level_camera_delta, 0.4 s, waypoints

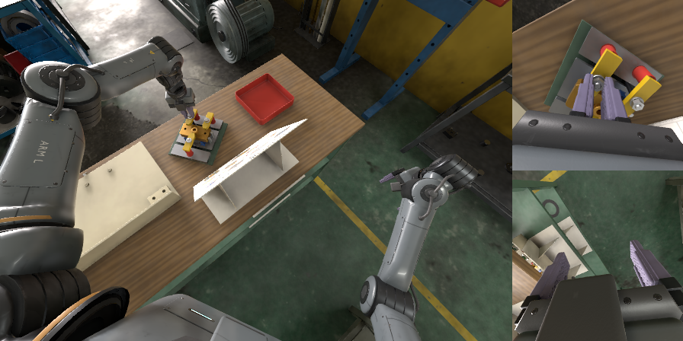R 475 650 168, 0 100 0, 36 0 -93, 94. L -283 677 518, 0 100 0, 99 0 11, 16. Base. Camera 776, 0 93 36, 100 0 0

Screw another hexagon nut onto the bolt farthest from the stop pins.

R500500500500500500500 L500501500500606500484 B500500500
